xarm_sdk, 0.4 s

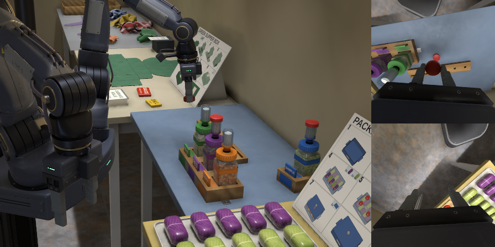R 353 -502 237, 0 0 -100, 24 97 0, 76. L 370 302 187, 8 3 -100, -31 95 0, 38. Base. Camera 726 -1217 742, -22 90 -39, 97 25 3
right.set_servo_cartesian([352.7, -501.8, 236.9, -180.0, 0.0, 166.4])
right.set_gripper_position(584)
left.set_servo_cartesian([370.1, 301.7, 187.3, 179.9, 5.0, -162.1])
left.set_gripper_position(290)
base.move(0.0, 0.0, 0.0)

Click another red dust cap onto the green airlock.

right.set_servo_cartesian([352.9, -502.1, 236.6, -180.0, 0.0, 166.4])
left.set_servo_cartesian([426.2, 228.4, 225.3, 179.9, 6.5, -162.1])
left.set_gripper_position(207)
base.move(-0.1, 0.0, 0.0)
